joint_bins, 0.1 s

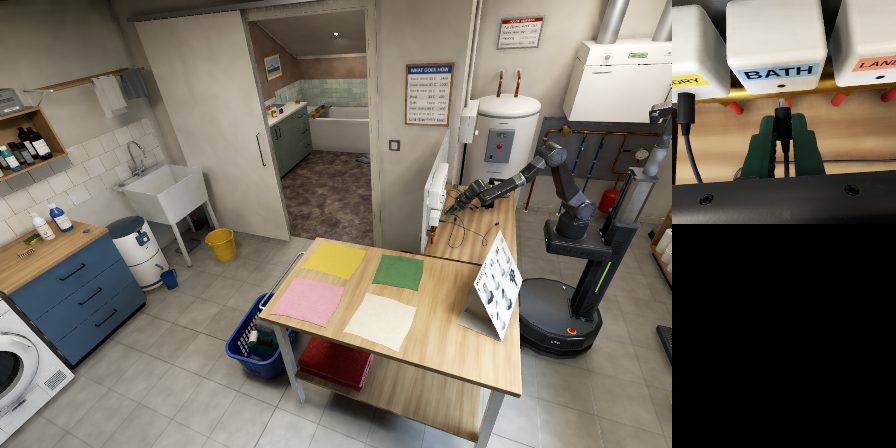R joints -30 44 71 -31 36 51, 728 248 178, 61 0 -79, 0 -100 0, 13. Torso joints 456. Base. Camera 601 1948 1252, 37 -74 -56, -92 -39 -9

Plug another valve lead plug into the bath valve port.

129 130 124 130 129 125 0 128 128 128 128
